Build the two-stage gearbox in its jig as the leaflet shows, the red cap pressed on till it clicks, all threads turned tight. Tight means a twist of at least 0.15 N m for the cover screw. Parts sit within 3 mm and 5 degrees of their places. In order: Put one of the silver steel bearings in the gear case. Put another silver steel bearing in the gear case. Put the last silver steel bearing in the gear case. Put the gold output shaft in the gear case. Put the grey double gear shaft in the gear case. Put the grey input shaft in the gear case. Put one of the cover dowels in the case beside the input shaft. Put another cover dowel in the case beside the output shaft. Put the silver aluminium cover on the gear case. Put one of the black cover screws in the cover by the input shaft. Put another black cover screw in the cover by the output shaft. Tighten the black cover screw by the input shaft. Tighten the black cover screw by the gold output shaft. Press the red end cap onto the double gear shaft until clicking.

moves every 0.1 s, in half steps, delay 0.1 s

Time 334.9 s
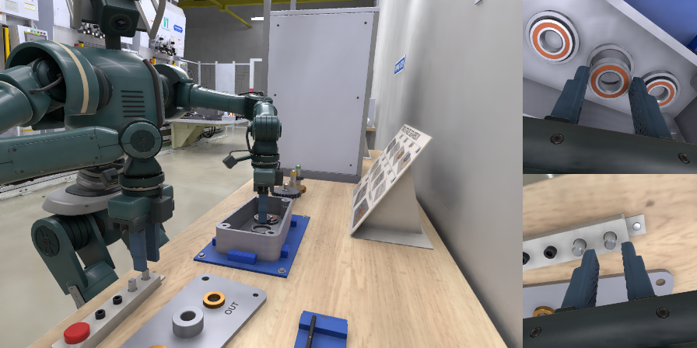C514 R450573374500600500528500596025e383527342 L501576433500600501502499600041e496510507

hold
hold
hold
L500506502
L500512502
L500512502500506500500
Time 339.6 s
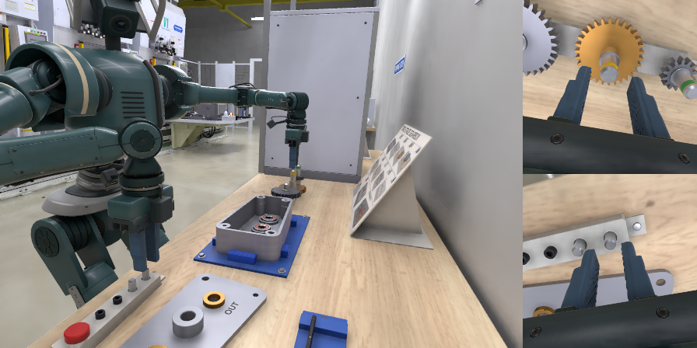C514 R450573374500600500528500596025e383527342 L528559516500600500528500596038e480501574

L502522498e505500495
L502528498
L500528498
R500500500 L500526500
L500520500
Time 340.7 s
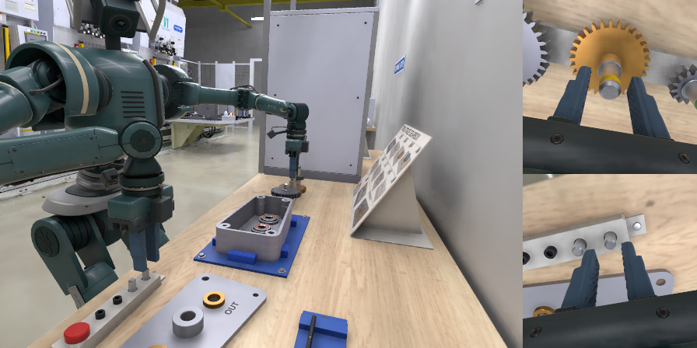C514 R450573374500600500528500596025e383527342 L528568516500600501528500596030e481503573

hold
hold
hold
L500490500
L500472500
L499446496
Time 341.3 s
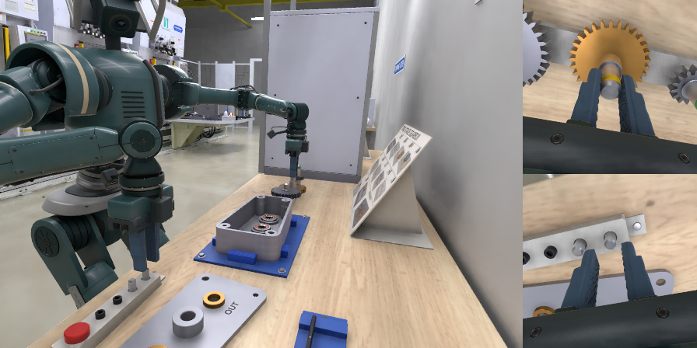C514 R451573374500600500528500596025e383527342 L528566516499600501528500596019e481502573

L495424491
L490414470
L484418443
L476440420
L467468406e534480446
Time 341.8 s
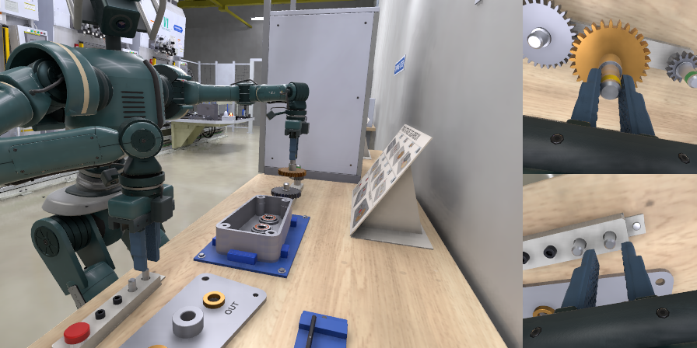C514 R451573374500600500528500596025e383527342 L526548507500600501528499596019e485496568

L466486400
L467492398
L467494398
L467494398
L467494398
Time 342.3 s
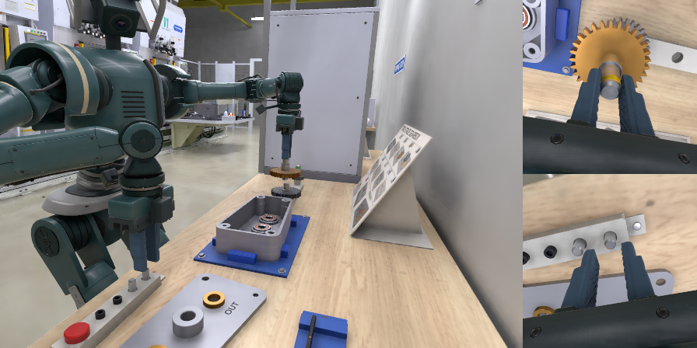C514 R451573374500600500528500596025e383527342 L517546479500600501528499596019e495494548

L465494398
L467494398
L467494398e508488406
L466494400
L466492400
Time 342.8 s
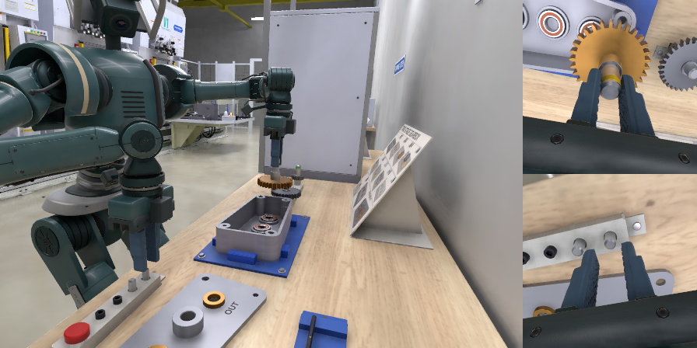C514 R451573374500600500528500596025e383527342 L508546450500600501528499596019e498493522

L466492400
L466494400
L468510404
L472534417
L480548442
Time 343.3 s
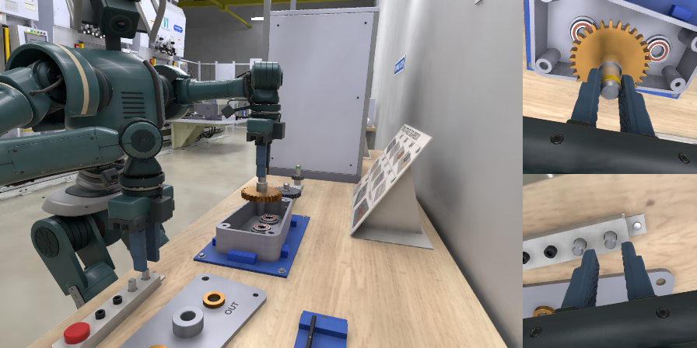C514 R450573373500600500528500596025e383527342 L499548423500600501528499596019e493495496

L492550471500500500500
L499542492
L502530500
L500516502
hold
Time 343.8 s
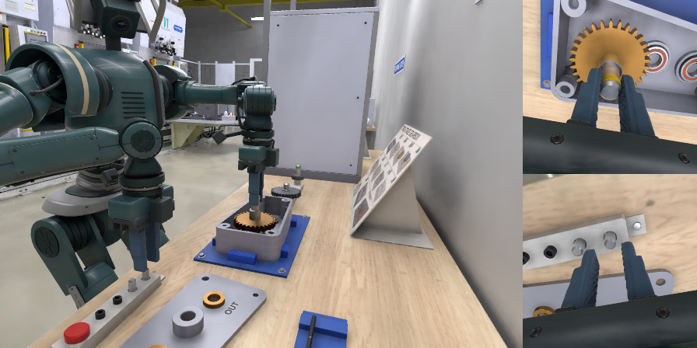C514 R451573373500600500528500596025e383527342 L497560417500600501528499596019e491500491

hold
hold
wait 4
L498500502
L498506502
L498512500
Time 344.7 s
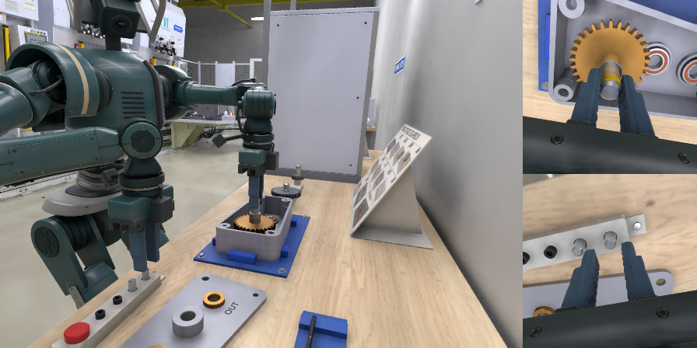C514 R451573373500600500528500596025e383527342 L497562417500600501528499596019e491501492

L500514500
L500514500
L500512500
hold
L498498500
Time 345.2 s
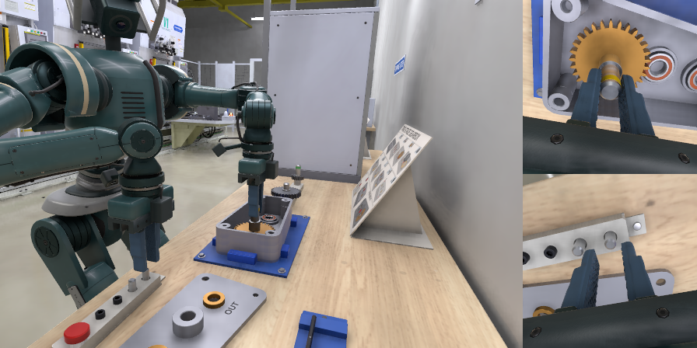C514 R451573373500600500528500596025e383527342 L497566417500600501528499596019e491503491

hold
hold
L500504500500500500510
L500504500500500500509
L500502502
hold
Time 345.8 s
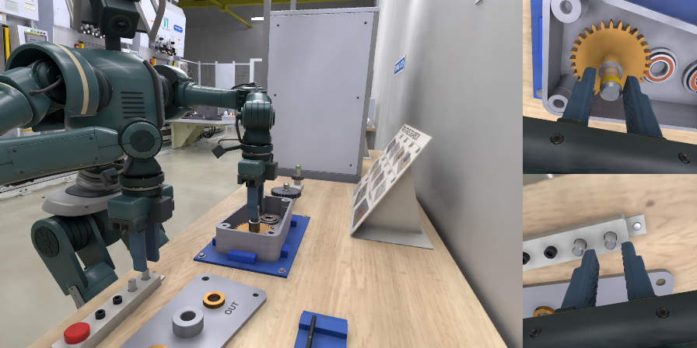C514 R450573373500600500528500596025e383527342 L497567417501600501528499596028e491504491

L500490500
L500472500
L501450504
L502428510
L509426532
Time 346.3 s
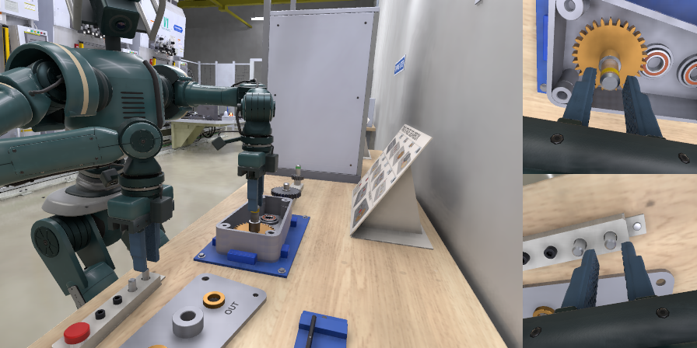C514 R450573373500600500528500596025e383527342 L497558418501600501528499596028e492498493

L519444561
L528468583500500500510
L531488592
L531500593
L532502596
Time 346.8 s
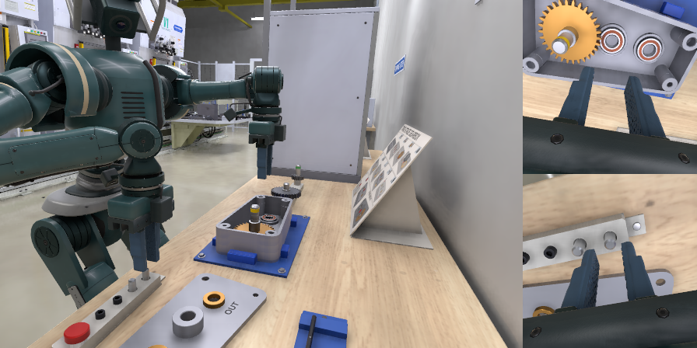C514 R450573374500600500528500596025e383527342 L503548437501600500528499596038e498494515

L532502596
L532502596
L532502596
L530500595
L530502595e481496584
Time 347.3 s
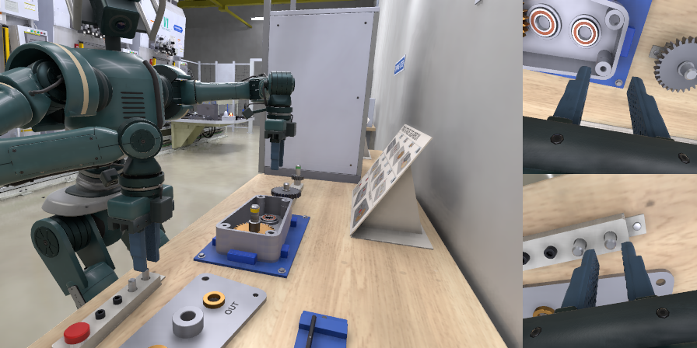C514 R450573373500600500528500596025e383527342 L512548464500600500528500596038e497495540

L532504596
L530518585
L524542570
L517554549
L509552524
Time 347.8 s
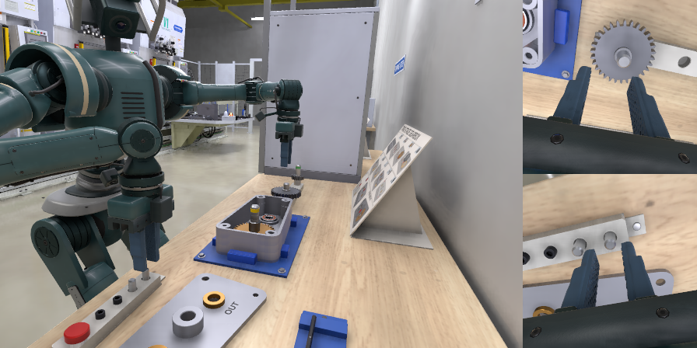C514 R450573374500600500528500596025e383527342 L520556488500600500528500596038e491498557

L503540507
L502530500
L500520500
L500508500
hold
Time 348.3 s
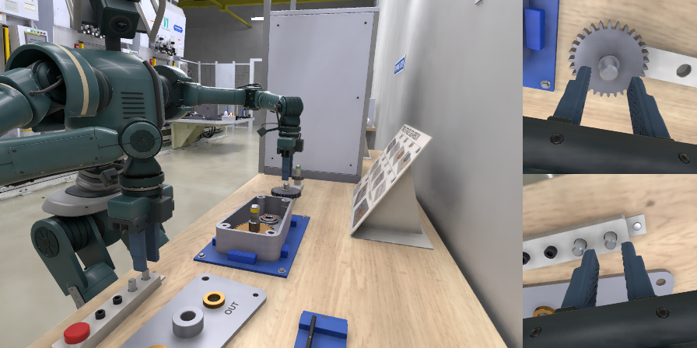C514 R450573373500600500528500596025e383527342 L520563489500600501528499596038e491502558

hold
L500518498
L500534498
L500536498
L500528498
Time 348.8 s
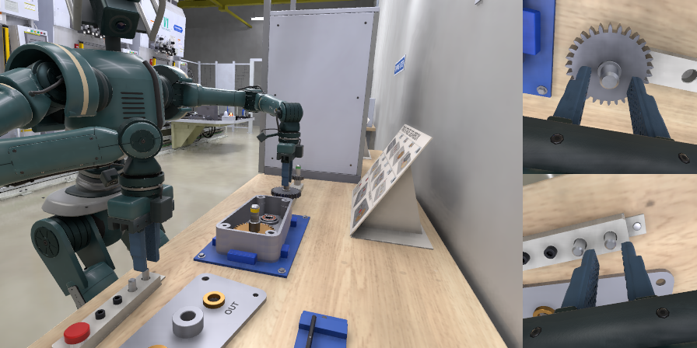C514 R450573374500600500528500596025e383527342 L520569489500600501528499596038e491504557

L500516500
hold
hold
L500500500500500500462
hold
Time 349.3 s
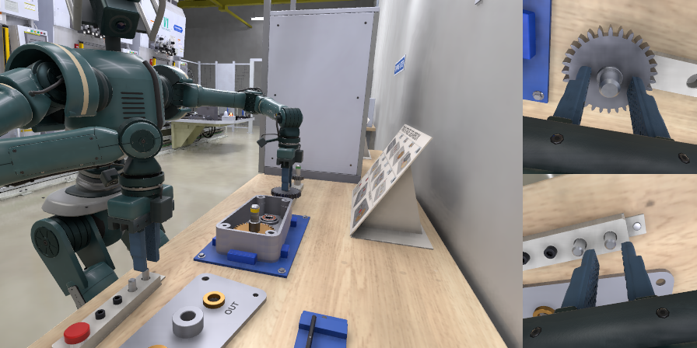C514 R450573373500600500528500596025e383527342 L520571489500600501528499596036e491505557

hold
hold
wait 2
L500496500
L500482500
L500460498
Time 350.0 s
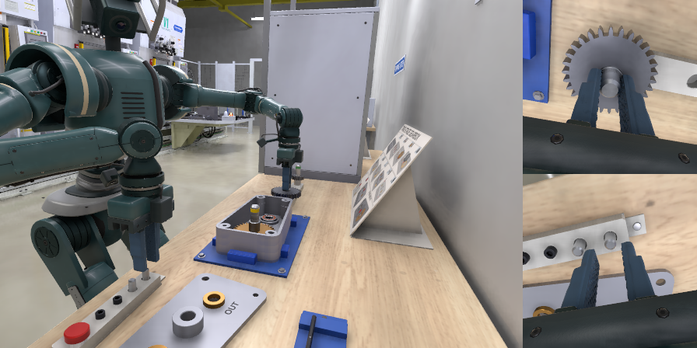C514 R451573373500600500528500596025e383527342 L520571489500600501528499596019e491505557

L497432492
L491422476
L481426449e515468464
L473440421e524470437
L468462404e526482421
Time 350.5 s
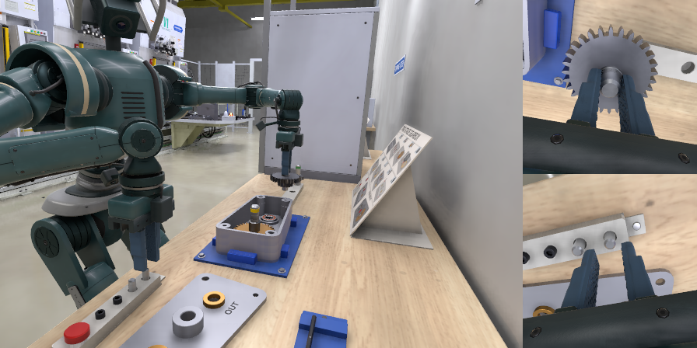C514 R451572374500600500528500596025e383527342 L517555481500600501528499596019e494497549

L464478400e521488414
Re500504498 L464484400e517490412
L464484400e512494409
L465480398e506490406
L464488402e498490405
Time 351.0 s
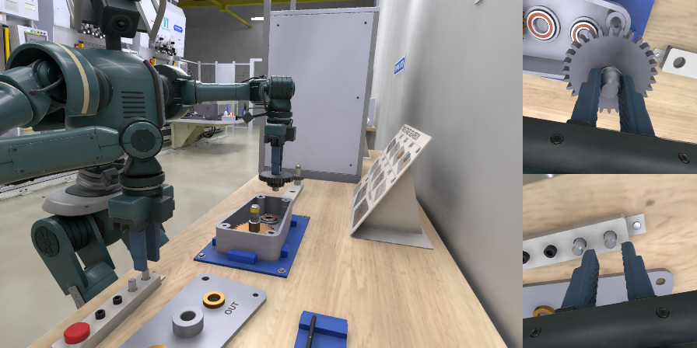C514 R451573373500600500528500596025e383526342 L508550453500600501528499596019e499495524

L469508410
L473530423
L483542453
L492544483
L498536498
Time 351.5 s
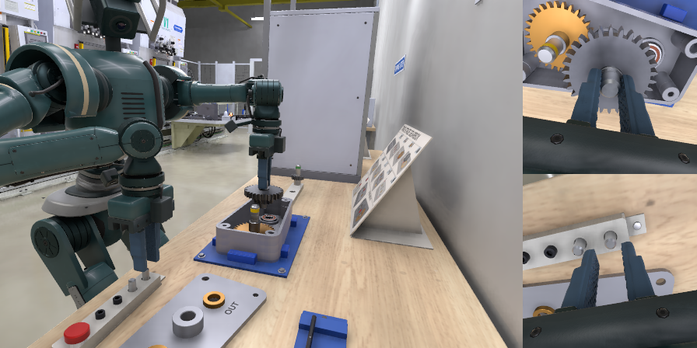C514 R451573373500600500528500596025e383527342 L501557433500600501528499596019e497499508

L500524500
L500510500
hold
hold
hold
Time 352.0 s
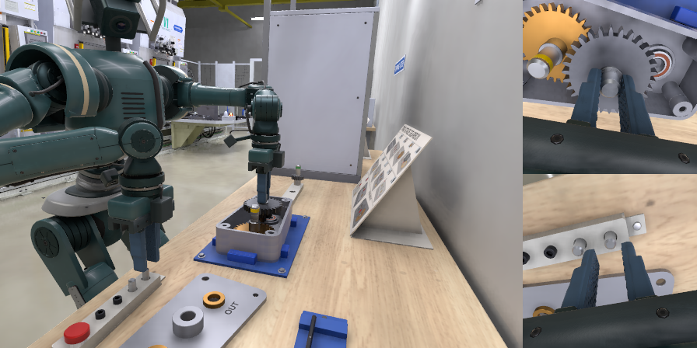C514 R451573373500600500528500596025e383527342 L501563433500600501528499596019e497502507

L500498502
L498504502500500502500
L498510502
L500512500
L500512500
L498510500
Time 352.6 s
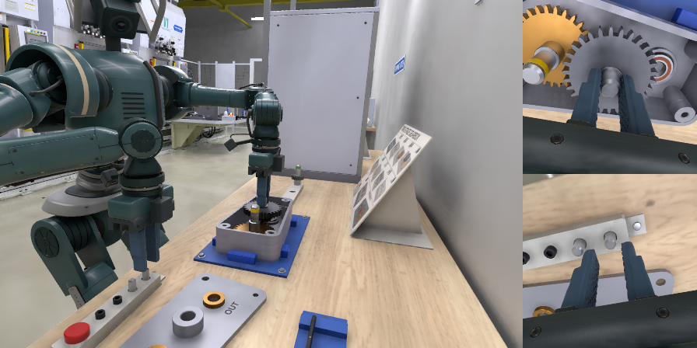C514 R451573373500600500528500596025e383527342 L501567433499600501528499596019e497504508

L500510500
L500510500
hold
hold
L498502500500500500510
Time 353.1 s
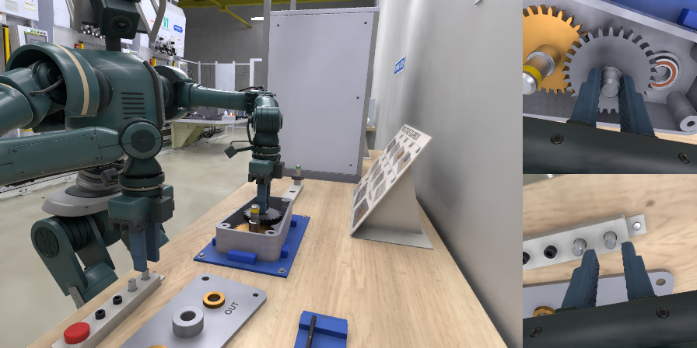C514 R451573373500600500528500596025e383527342 L501570433500600501528499596019e497505507

L498502500500500500509
hold
hold
L500498502
L500480502
L502458502
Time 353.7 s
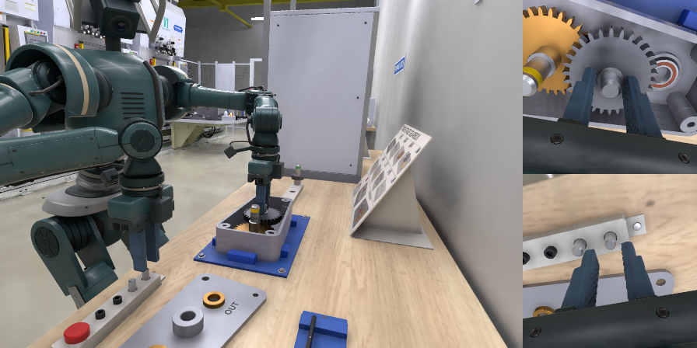C514 R450573373500600500528500596025e383527342 L501569433500600501528499596028e497504507

L504432515
L509418532
L519436561500498500500
L530462587500496500510
L534480600500496500500
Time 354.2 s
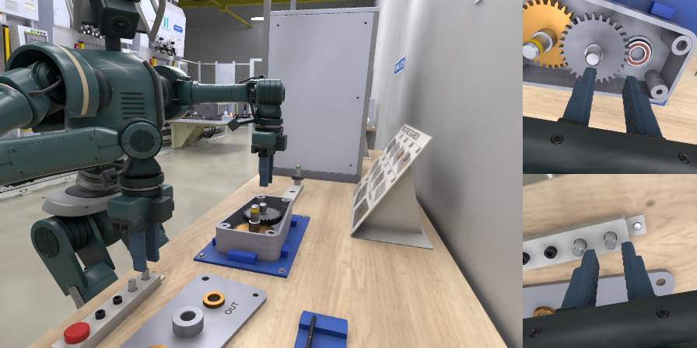C514 R450573373500600500528500596025e383527342 L505552446500600500527500596030e498496521

L533488602502496500500
L533492604502496500500
L533492604
L533492604500496500500e479494588
L533494604e473494585
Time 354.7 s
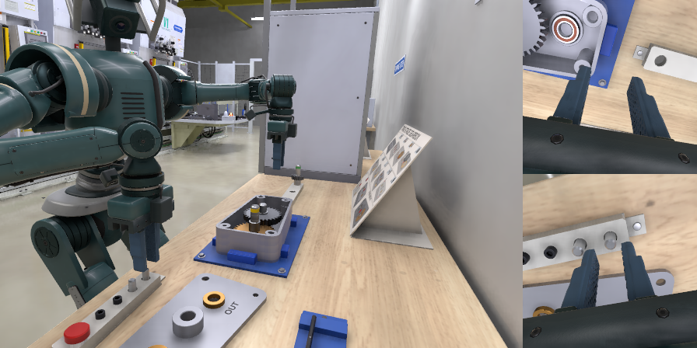C514 R450573373500600500528500596025e383527342 L514549475500600500523500597038e495495547

L533494604502496500500e468494582
L533492604502496500500
L533490604502496500500
L533492602500496500500
L535492602500496500500
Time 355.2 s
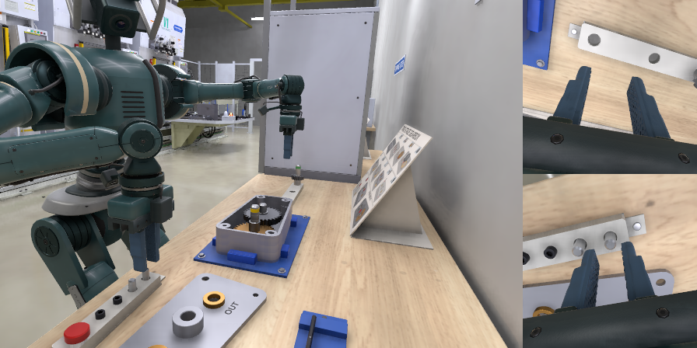C514 R450573374500600500528500596025e383527342 L522547501500600501520499598038e485495568

L533492604502496500500
L533492604502496500500
L534496600500496500500
L531516593500496500500
L526536583
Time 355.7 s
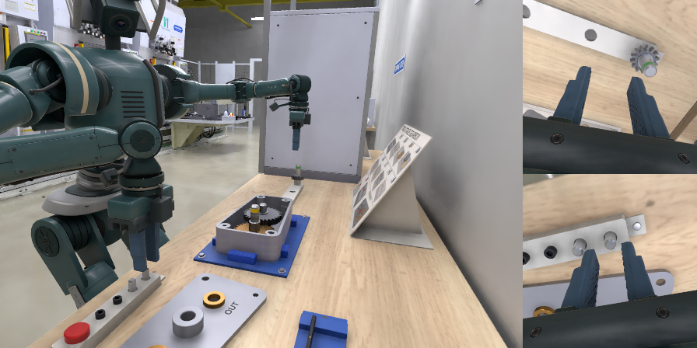C514 R450573373500600500528500596025e383527342 L532546530499600500516500599038e475497580

L517550551502498500500
L509552522e493506503
L503542505
L500528500
L500516500
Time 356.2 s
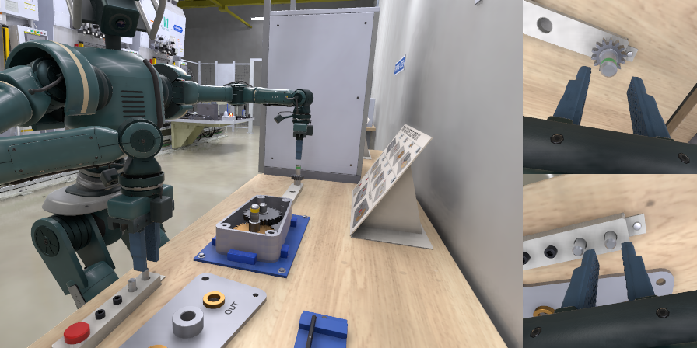C514 R450573373500600500528500596025e383526342 L535558539499600501515499599038e473499581

L500504500
hold
hold
L500512498
L502524498
L502530498
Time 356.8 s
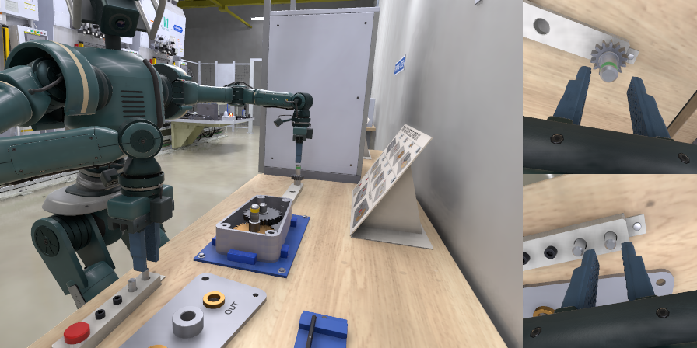C514 R450573373500600500528500596025e383526342 L535561539499600501515499599038e474500581

L500530498
L500526500
L500520500
L500512500
hold
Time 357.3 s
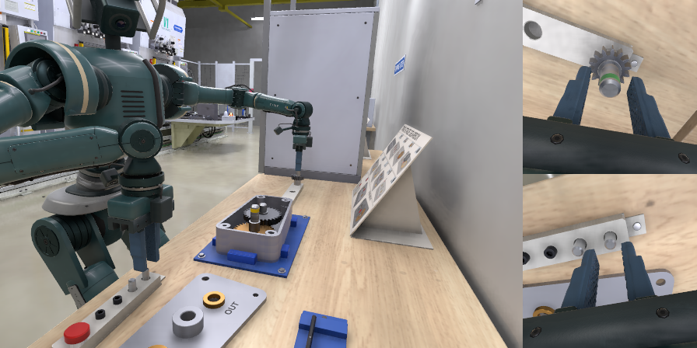C514 R450573374500600500528500596025e383526342 L535568539499600501515499599038e474502581

hold
L500498500500500500462
hold
hold
hold
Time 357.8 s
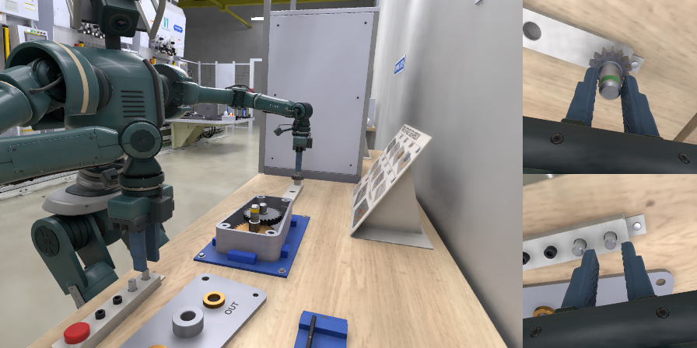C514 R450573373500600500528500596025e383526342 L535568539499600501515499599019e474502581

hold
hold
L500498500
L500482500
L498462498
L496438489
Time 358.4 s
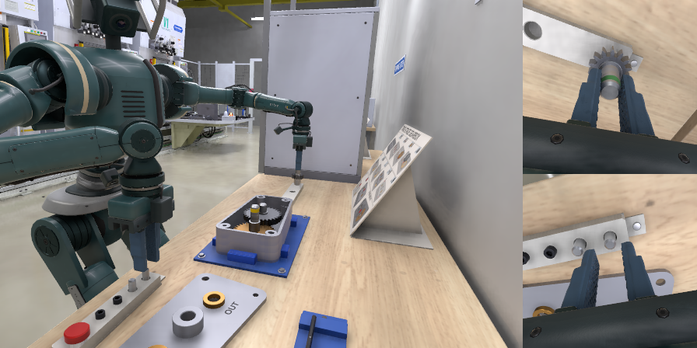C514 R451573374500600500528500596025e383526342 L535564539499600501515499599019e474501581

L493426477
L483434449
L474454419
L470472405e526486472
L466484400e532488464
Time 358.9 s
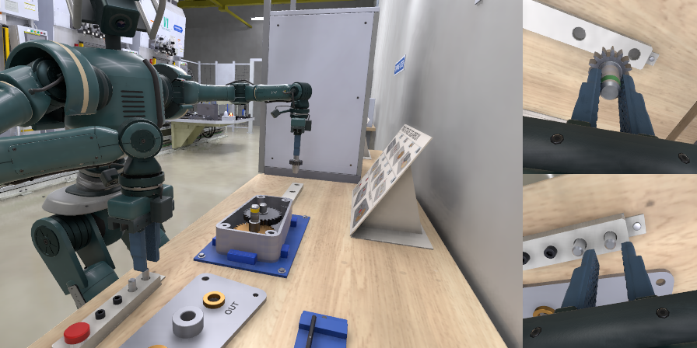C514 R451573373500600500528500596025e383526342 L530550522499600501515499599019e478497576

L466490400e534494459
L467492398e538494449
L467492398e536492447
L467490398e538490437
L467488398
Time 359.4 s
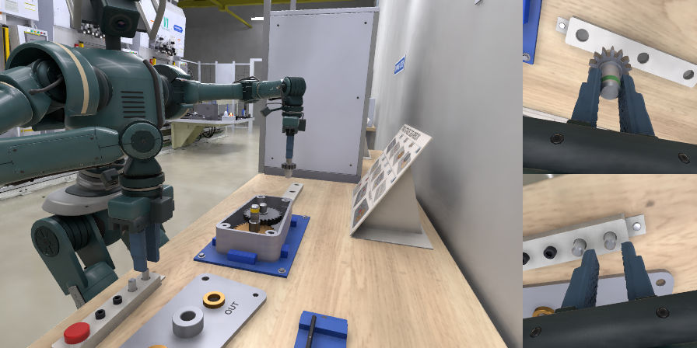C514 R451573374500600500528500596025e383527342 L520548494499600501515499599019e489495561

L465490398498500500500
L465490398
L466490400
L466492400
L468496400
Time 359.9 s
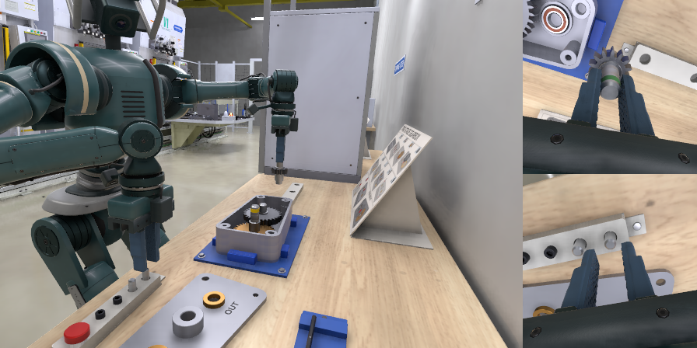C514 R450573373500600500528500596025e383526342 L510546463499600501515499599019e497493539

L471514409
L475536424
L485550453
L493550481
L498538498
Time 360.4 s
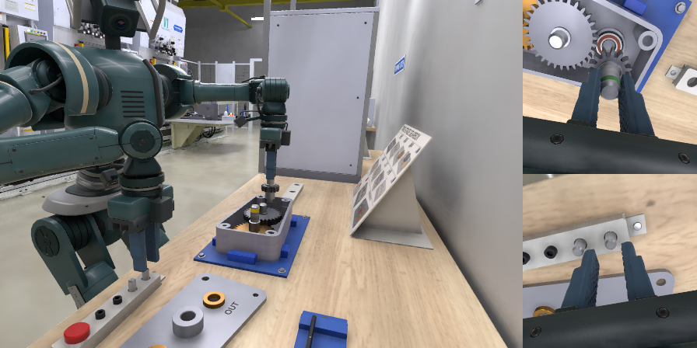C514 R451573373500600500528500596025e383527342 L506555449500600501515499599019e499498523

L500526500
L500512502
L500502502
hold
hold
R495506503 L502504500
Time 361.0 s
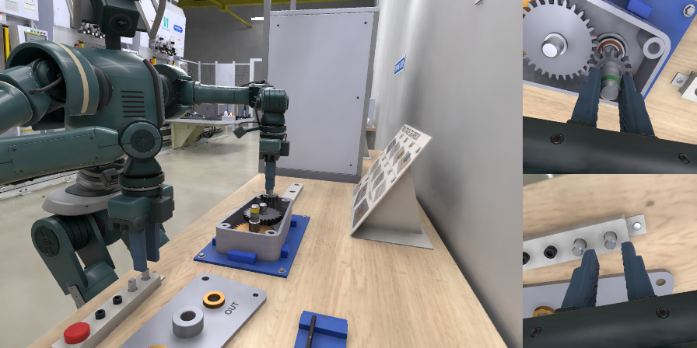C514 R450573374500600500528500596025e383526342 L506559449500600501515499599019e499500523

R491512505 L502510500
R493516505 L502514500
R498518502 L500514500
R500520500 L500514500
R500518500 L498514500
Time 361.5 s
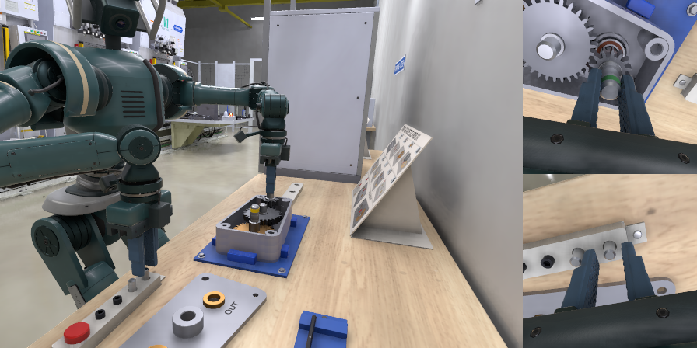C514 R449577374500600500528500596025e382527342 L506563449500600501515499599019e499502523

R498510500 L498514500
R500504500 L500514500
L500508500
hold
R500500500500500500476
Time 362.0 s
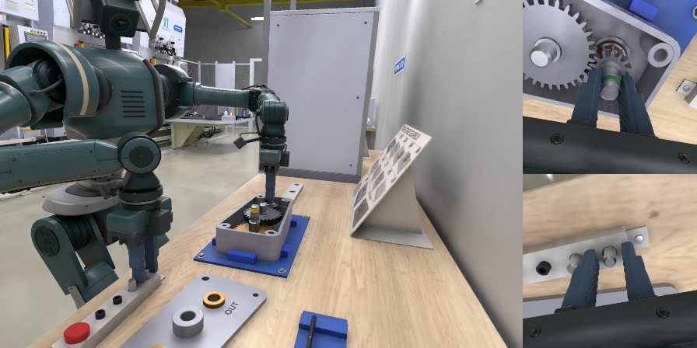C514 R449579374500600500528500596025e382527342 L506566449500600501515499599019e498504523

hold
hold
hold
hold
hold
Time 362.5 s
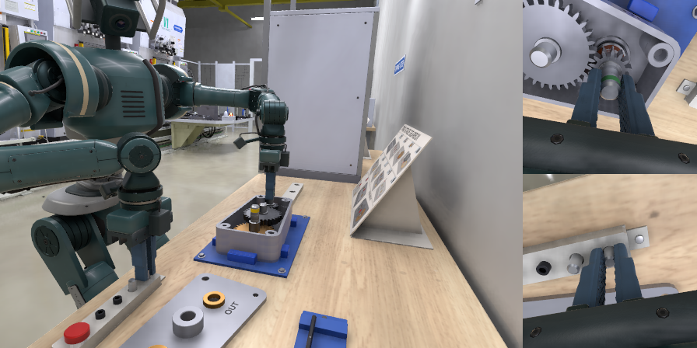C514 R449579374500600500528500596011e382527342 L506566449500600501515499599019e498504523

hold
hold
L500504500500500500510
L500504500500500500509
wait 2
R500490500 L500488502
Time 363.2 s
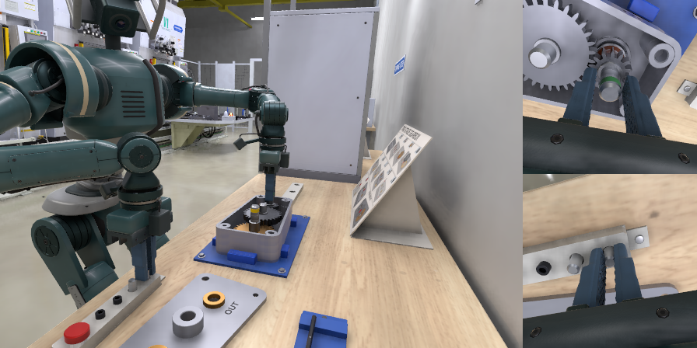C514 R449579374500600500528500596011e382527342 L506567449500600501515499599028e498504523

R500472500 L500468502e502476502
R502454502 L501444506
R503440507 L504420515
R515434524e535496497 L508422527500494502500
R529438549e570504502 L511450536500482502500
